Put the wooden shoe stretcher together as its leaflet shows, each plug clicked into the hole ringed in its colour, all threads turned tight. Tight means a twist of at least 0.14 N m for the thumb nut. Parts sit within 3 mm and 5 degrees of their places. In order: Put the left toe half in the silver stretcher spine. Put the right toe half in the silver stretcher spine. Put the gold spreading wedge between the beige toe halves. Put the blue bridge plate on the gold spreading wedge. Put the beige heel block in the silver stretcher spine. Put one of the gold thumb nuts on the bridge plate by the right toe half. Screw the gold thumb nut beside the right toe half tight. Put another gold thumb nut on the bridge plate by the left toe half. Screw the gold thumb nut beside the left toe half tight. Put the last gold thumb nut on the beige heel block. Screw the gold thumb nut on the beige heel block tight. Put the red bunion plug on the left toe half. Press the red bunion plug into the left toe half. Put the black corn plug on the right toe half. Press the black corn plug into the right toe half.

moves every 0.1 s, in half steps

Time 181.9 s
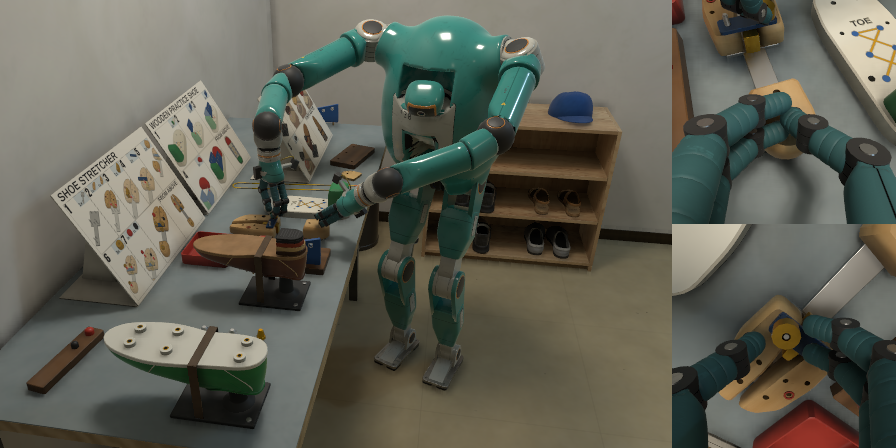C528 R456694629500600499565499424026t500478645i512521646m488521646e465627704 L489692617433561542553501585000t500506645i512497646m488497645e597638618

R500502498500396500500
R500502498498394500500
R500502498498394500500
R500502498500396500500
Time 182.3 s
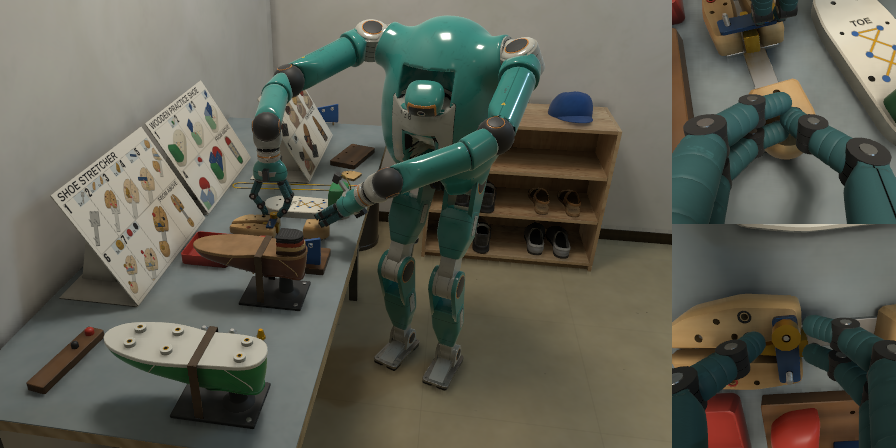C528 R457694629500600499600499492026t500478645i512521646m488521646e466627703 L489692617433561542553501585000t500506645i512497646m488497645e597638618

R500504498500396500500e502490496
R500504500498396500500
R500502500498396500500
R502502498498396500500
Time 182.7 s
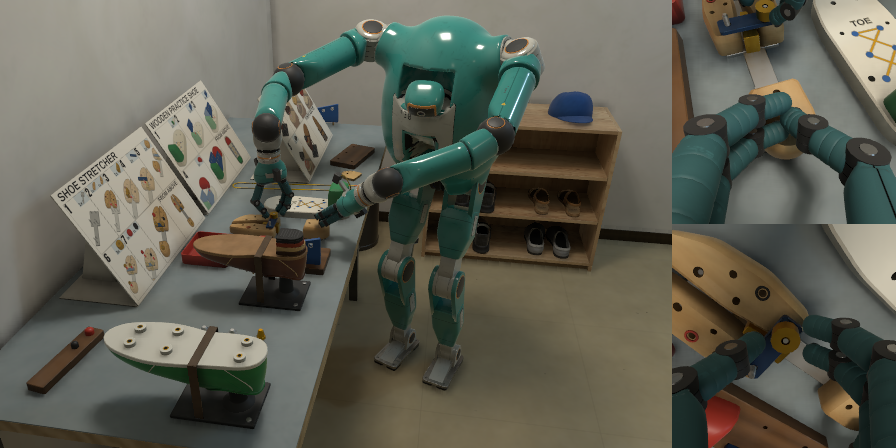C528 R457695629501600500577500563026t500478645i512521646m488521646e466626702 L489692617433561542553501585000t500506645i512497646m488497645e597638618

R502504498498394500500
R502504498500402502500
R500504500500438502500
hold
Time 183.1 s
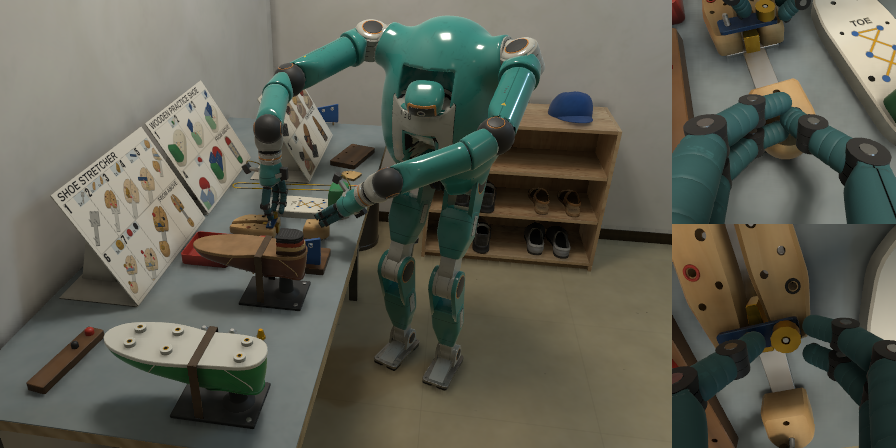C528 R457695628500600500532500595026t500478645i512521646m488521646e466626702 L489692617433561542553501585000t500506645i512497646m488497645e597638618

hold
hold
R498498498t500504500i500497500m500497500
Ri500491500m500496500
Rt500504500m500496500
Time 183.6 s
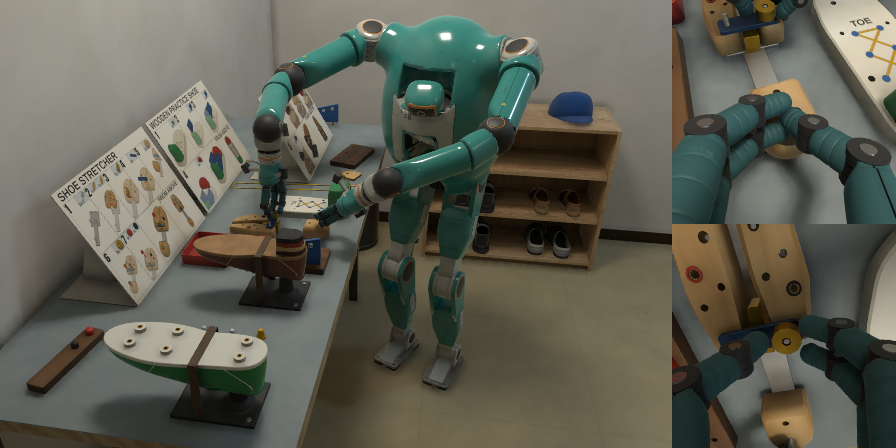C528 R457695628500600500531500595021t500480645i512518646m488519646e466626702 L489692617433561542553501585000t500506645i512497646m488497645e597638618

R500500500500506498500t500504500i500496500m500496500
R498500500500542498500t500504500i500501500m500496500
R498502498502582500500t500504500m500496500e500496500
R498502500502600500500t500501500i500499500m500499500
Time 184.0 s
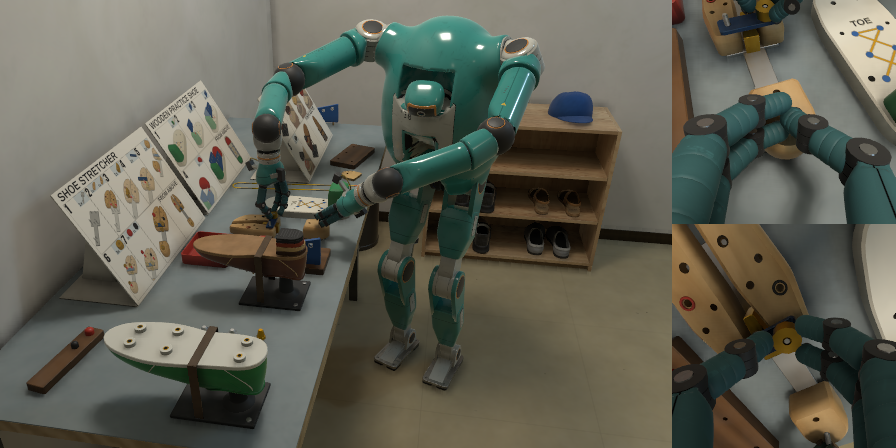C528 R457695628500600500566500575015t500484646i512516646m488516647e466626702 L489692617433561542553501585000t500506645i512497646m488497645e597638618

R498502500502604500500t500504498i500495499m500498499
R496502500502606500500t500507497i500491498m500495498
R498500500502606500500t500509496i500492497m500493497
R498500500500604500500t500507497i500493498m500494498
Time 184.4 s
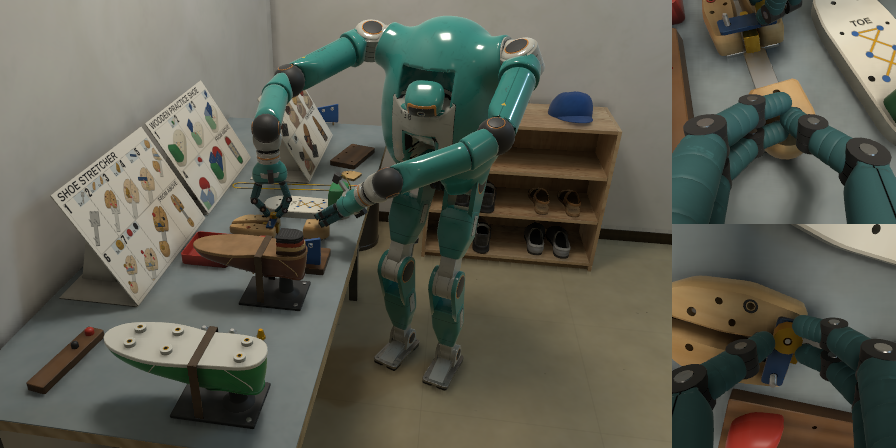C528 R456695629500600500600500508012t500485645i512514646m488515646e466627702 L489692617433561542553501585000t500506645i512497646m488497645e597638618

R498500500500604500500t500505498i500494498m500495498e498500504
R498500500502606500500i500495498
R498500500502606500500t500506498i500494498
R500502500500604500500t500507497i500493497m500494498
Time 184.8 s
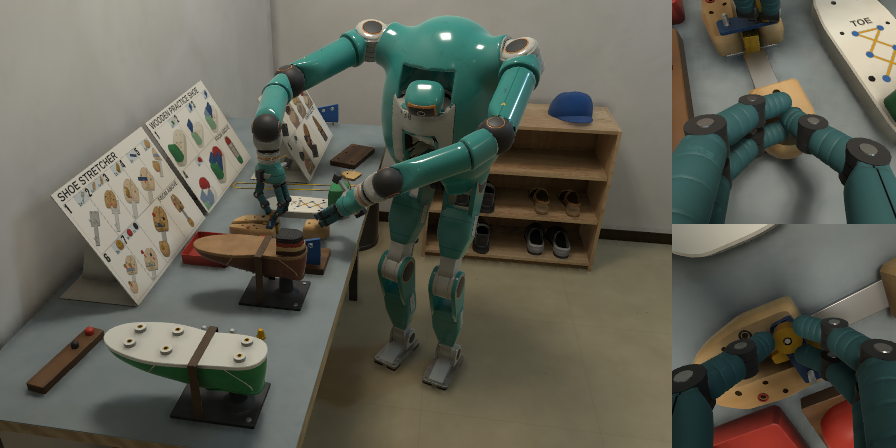C528 R456695629500600500577500436013t500485645i512514646m488515646e466627703 L489692617433561542553501585000t500506645i512497646m488497645e597638618

R500500500500604500500
R498500500502606500500
R498502500502606500500e500500500
R498502500500604500500
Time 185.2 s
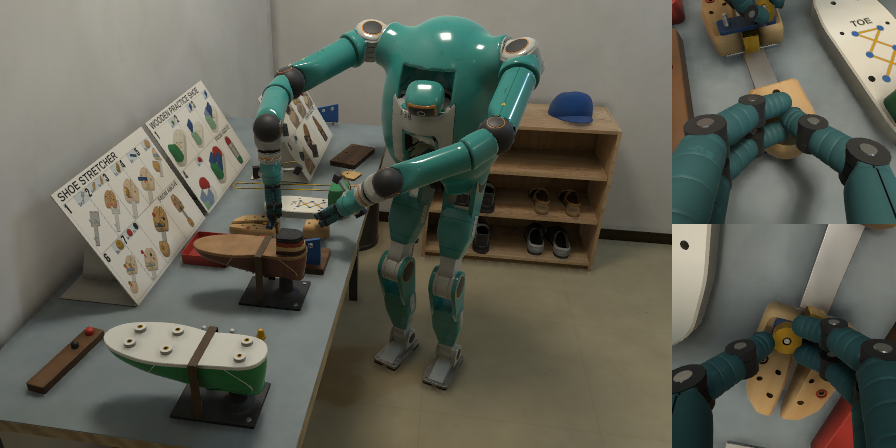C528 R457695629500600500519500402012t500485645i512514646m488514646e466629703 L489692617433561542553501585000t500506645i512497646m488497645e597638618

R498500500500604500500
R498500500502606500500
R498502500502606500500
R498502500500606500500
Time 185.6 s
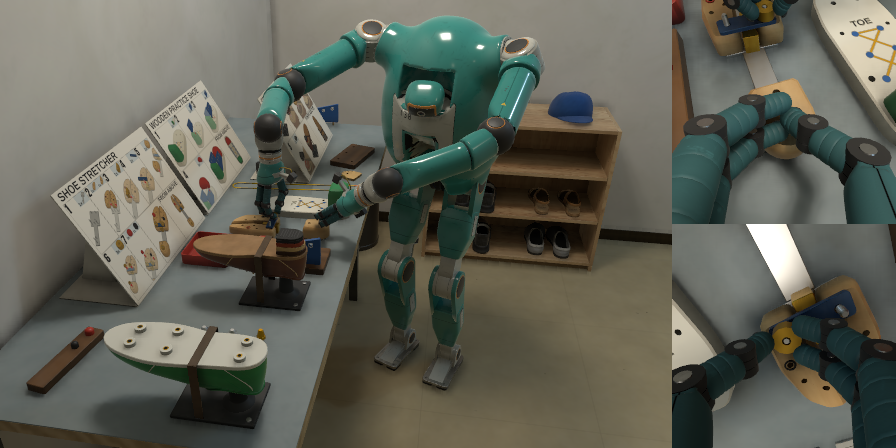C528 R457695629499600499437499422012t500484645i512514646m488514646e466630703 L489692617433561542553501585000t500506645i512497646m488497645e597638618

R496500500500604500500e500502500
R496500500502606500500
R496502500502606500500
R498502500502606500500
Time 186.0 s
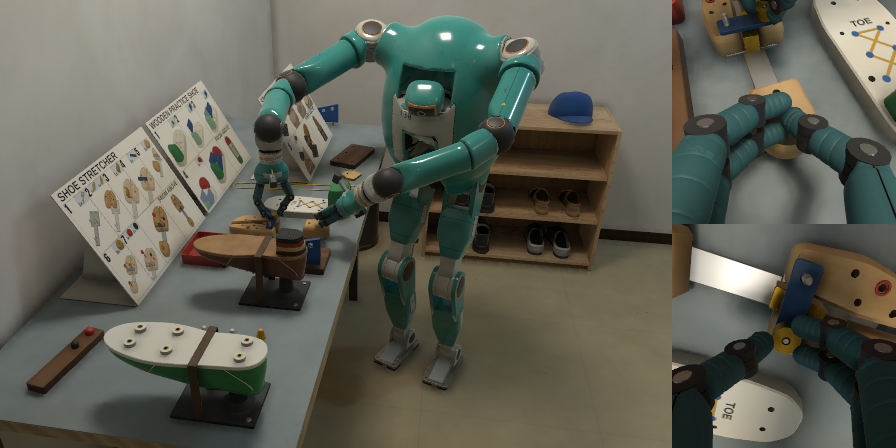C528 R457695629499600500401499489012t500484645i512513646m488514646e467631703 L489692617433561542553501585000t500506645i512497646m488497645e597638618

R496502500502606500500
R496502500502606500500
R496502500502604500500e500502500
R498502500502604500500
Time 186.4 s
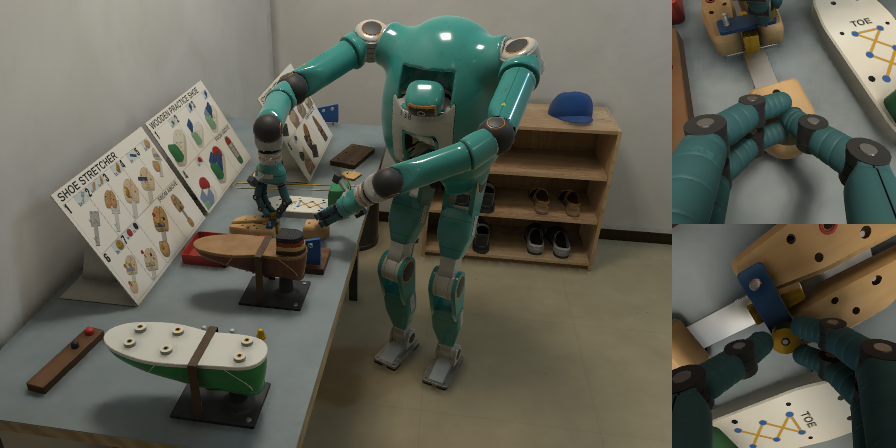C528 R457695628500600500421500562012t500484645i512513645m488514646e468633703 L489692617433561542553501585000t500506645i512497646m488497645e597638618

R498500500502604500500
R498500500500606500500
R498502500500598500500 Lm500502500
R498502500502562500500
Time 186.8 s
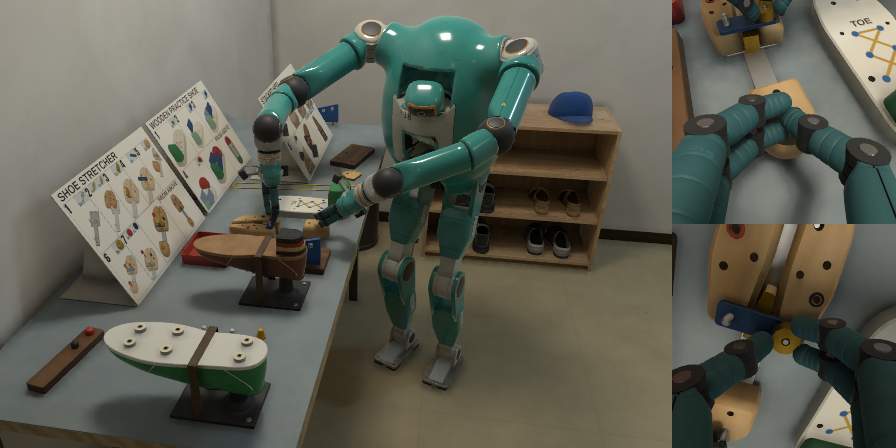C528 R457695628500600500481500598012t500484645i512513645m488514646e469635703 L489692617433561542553501585000t500506645i512497646m488497646e597638618

Ri500497499m500497499
Rt500507498m500498499
Rt500506498i500498499
Rt500505498m500498499
Rt500502500i500499500m500499500
Rt500499500i500501500m500501500
Rt500498500i500502500m500502500
Rt500497500i500503500m500503500
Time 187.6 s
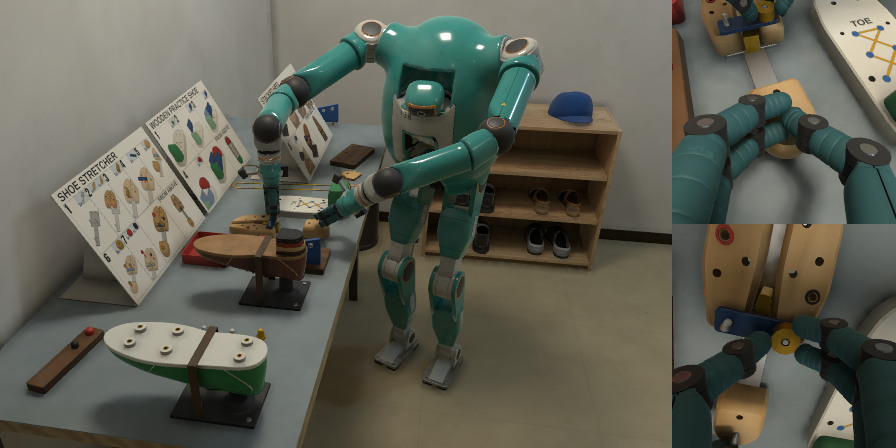C528 R457695628500600500485500599016t500482645i512514646m488515646e469635702 L489692617433561542553501585000t500506645i512497646m488497646e597638618

Rt500497500i500504500m500504500
Ri500503500m500503500
Ri500503500
R500500500500494500500i500503501m500502501
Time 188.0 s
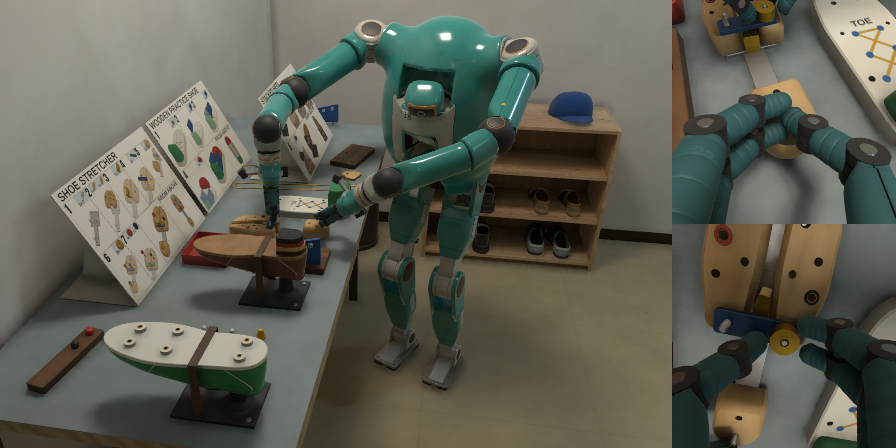C528 R457695628500600500485500599022t500479645i512518646m488519646e469635702 L489692617433561542553501585000t500506645i512497646m488497646e597638618

R500498500498458500500t500499500
R500498500498418500500
R500498500500400500500i500501500m500501500e494484501
R500496500500396500500i500501500
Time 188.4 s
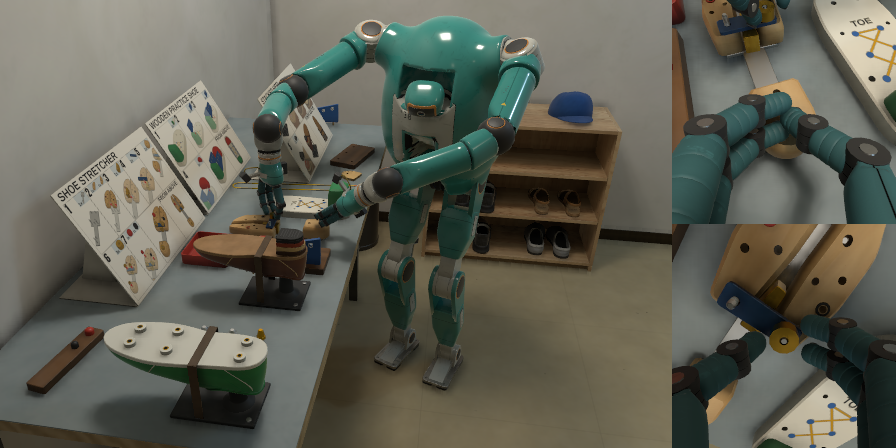C528 R457695629500600500440500580025t500478645i512520647m488520647e468634703 L489692617433561542553501585000t500506645i512497646m488497646e597638618

R500496500500396500500
R500498500498396500500
R500498502498396500500 L502508500
R498498502500396500500
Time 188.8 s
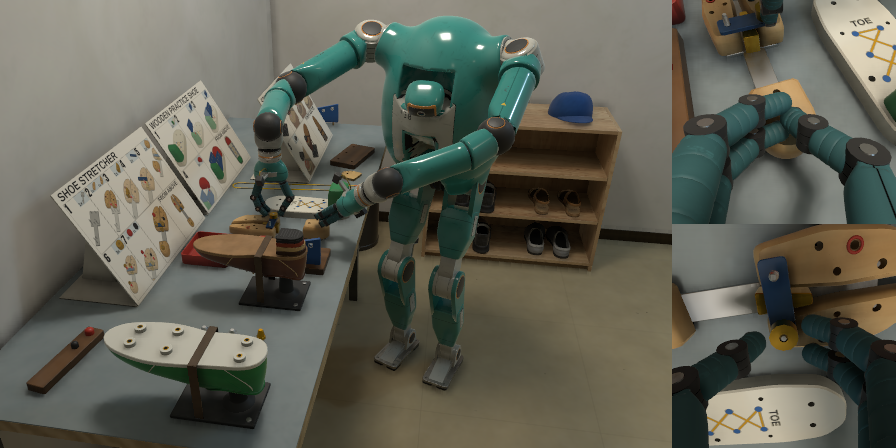C528 R457694629499600500401499515025t500478645i512521647m488521647e467632703 L489692617433561542553501585000t500506645i512497646m488497646e597638618

R498500500500396500500e496486500
R500500500500396500500
R498500500498394500500
R498500500498394500500
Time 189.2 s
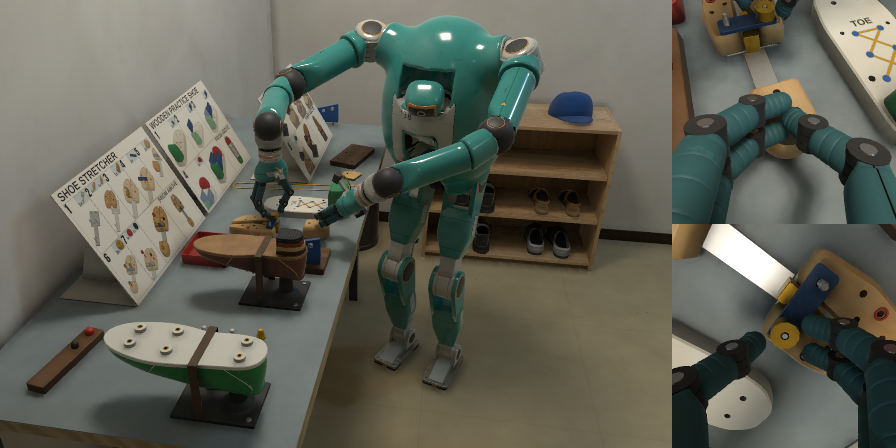C528 R457694629499600500419499442025t500478645i512521647m488521647e466630704 L489692617433561542553501585000t500506645i512497646m488497646e597638618

R498500500500396500500
R500500500500396500500
R500502500500396500500
R498502500498396500500e496490500
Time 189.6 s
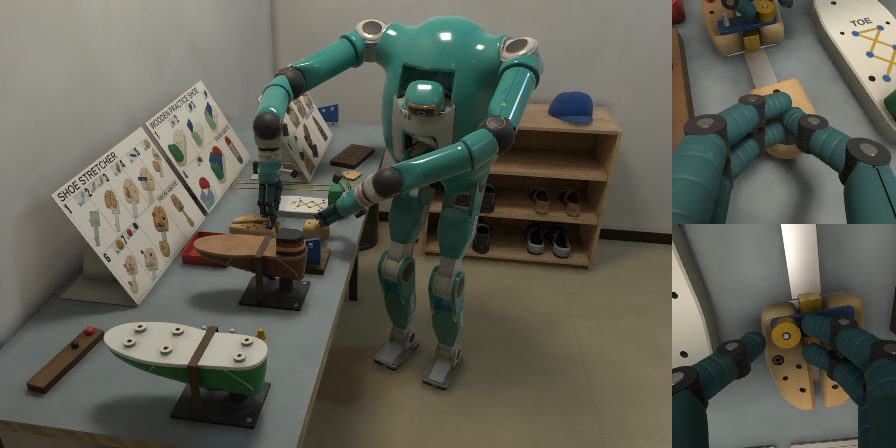C528 R457694629499600500483499401025t500478645i512521647m488521647e466629704 L489692617433561542553501585000t500506645i512497646m488497646e597638618

R498500498498396500500
R498500498498396500500
R500502498500396500500
R500502498500396500500
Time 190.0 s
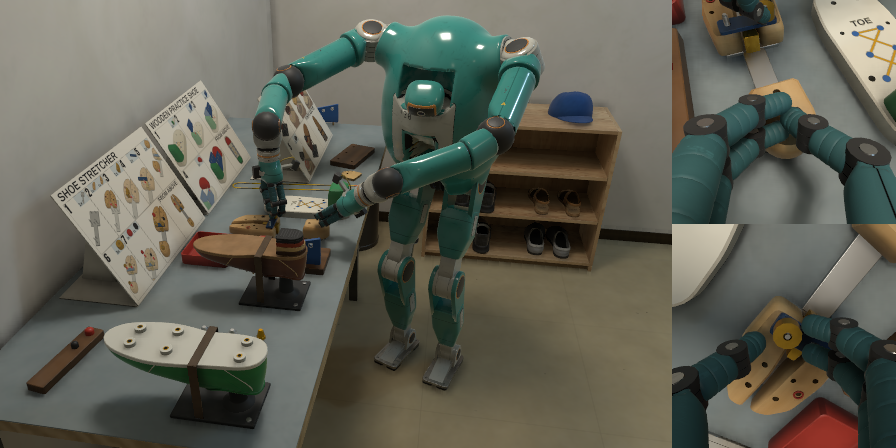C528 R456694629500600499548499412025t500478645i512521647m488521647e466628704 L489692617433561542553501585000t500506645i512497646m488497646e597638618

R500500498498394500500
R500500498498396500500e498490498
R500502498500396500500
R500504498500396502500
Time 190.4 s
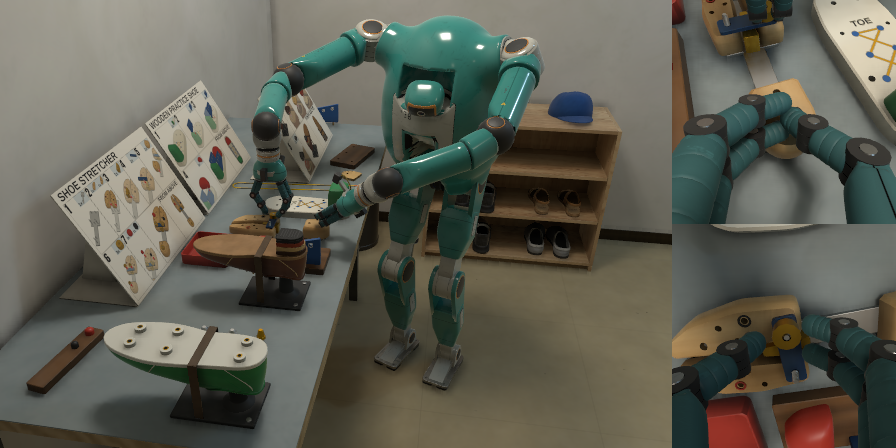C528 R456694629500600499598499480025t500478645i512521647m488521647e466626703 L489692617433561542553501585000t500506645i512497646m488497646e597638618

R500504498498396500500
R500502498498396500500
R500504498498396500500
R502504498498394500500
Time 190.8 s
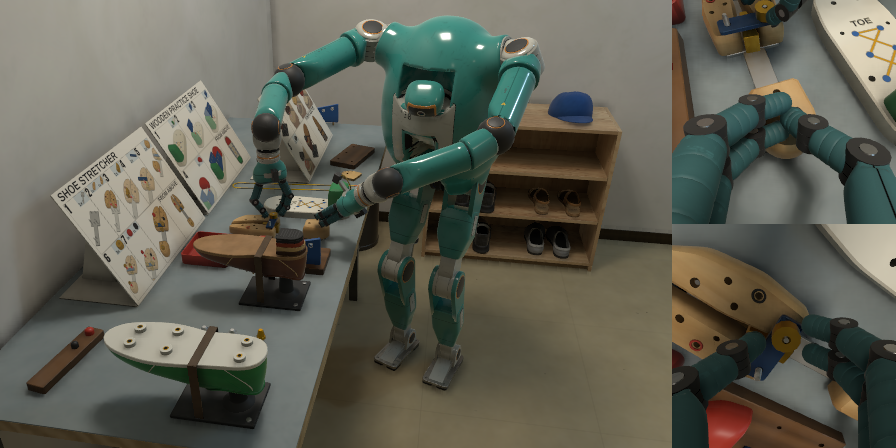C528 R456695628501600499584500554025t500478645i512521647m488521647e466626702 L489692617433561542553501585000t500506645i512497646m488497646e597638618

R502504500500394500500e500492496
R500504500500402502500
R498502500498440500500
R500500500500478500500
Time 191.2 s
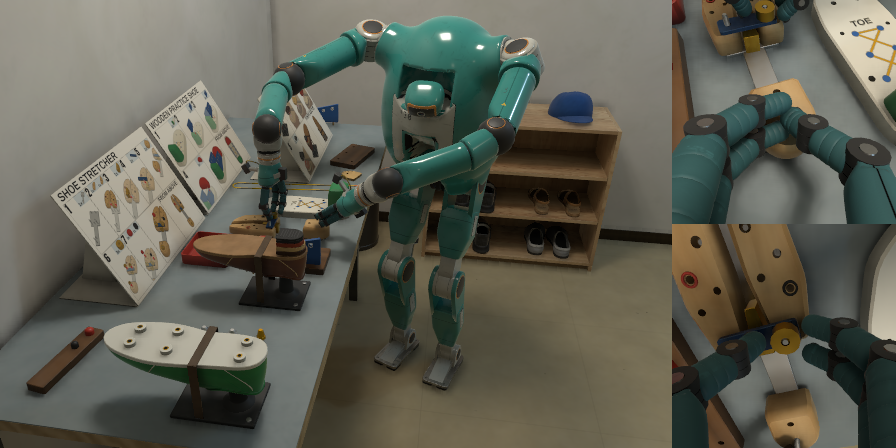C528 R457695628500600500534500594025t500478645i512521647m488521647e466625702 L489692617433561542553501585000t500506645i512497646m488497646e597638618

R500500500500496500500
hold
Rt500504500i500496500m500496500
R500502498t500505500i500495500m500495500
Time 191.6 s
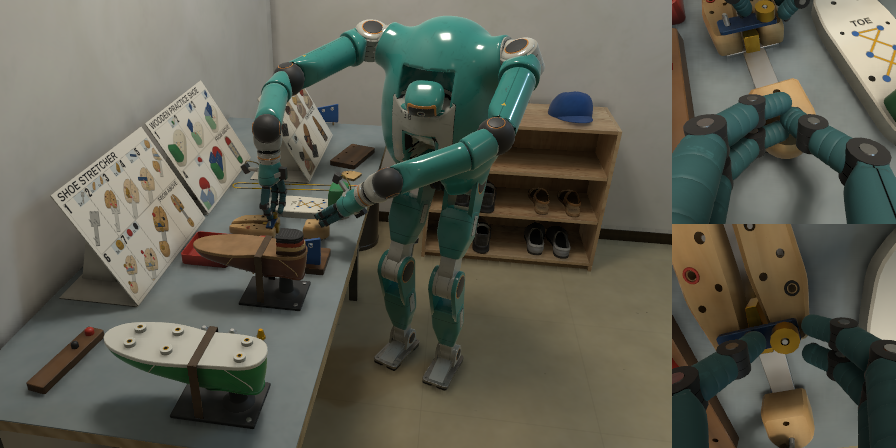C528 R457695628500600500532500595024t500479645i512520647m488520647e466625702 L489692617433561542553501585000t500506645i512497646m488497646e597638618

Rt500505500i500495500m500495500
Rt500505500i500495500m500495500
R500500498500508500500t500501500i500499500m500499500
R500500500500544500500t500504498i500497499m500498499
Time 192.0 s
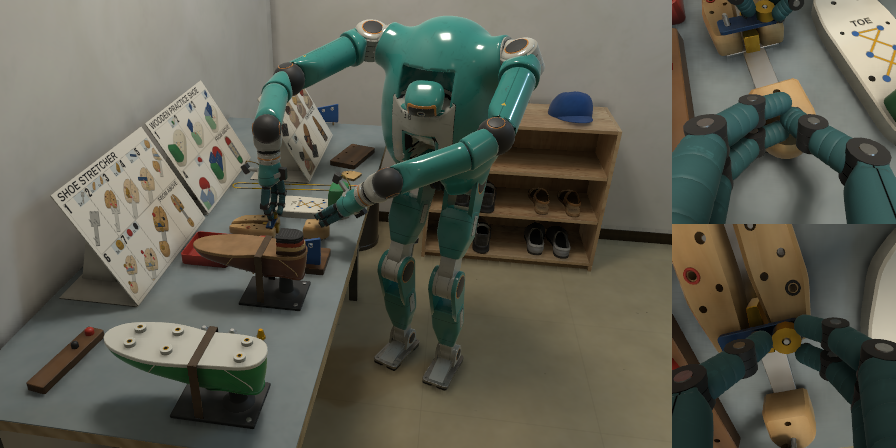C528 R457695628500600500534500594015t500483646i512515647m488515647e466625702 L489692617433561542553501585000t500506645i512497646m488497646e597638618

R500500500502582500500t500507497i500495498m500495498
R498502500502600500500t500506497m500496498
R500500500502604500500t500506498m500495498
R498500500500606500500e498498502
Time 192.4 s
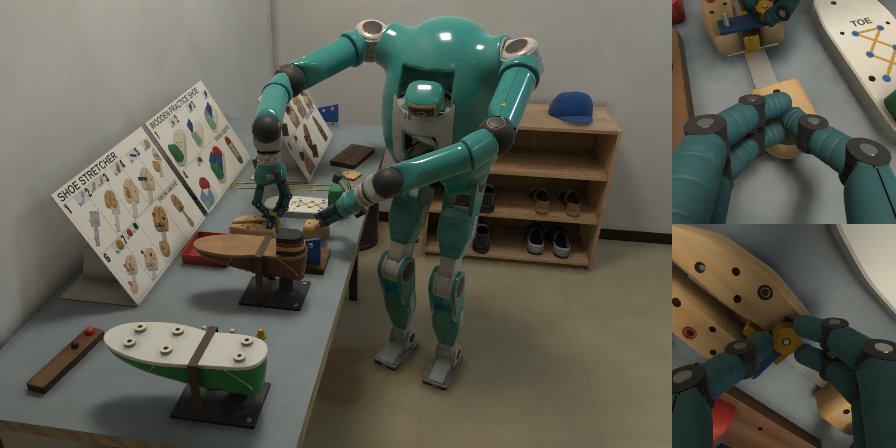C528 R456695628500600500585500552013t500484645i512515646m488515646e466627702 L489692617433561542553501585000t500506645i512497646m488497646e597638618

R498500500500606500500t500506498i500495498
R498500500500606500500t500507498i500494498m500495499
R500500500502606498500t500508497i500493498m500494498
R500500500502606498500m500493498
